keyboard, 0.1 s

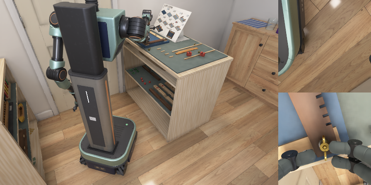R 66 620 1542, 0 100 0, 22 0 -98, 18, tips 0 -20 129, 12 13 129, -12 16 131. L -516 1111 1100, -6 100 1, -96 -6 29, 126, tips 0 75 145, 12 -74 147, -12 -74 147. Base. Camera 1480, 0 62 78, 100 0 0

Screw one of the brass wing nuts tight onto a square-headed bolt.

R> r2 q12 z5 middle 0 -1 0
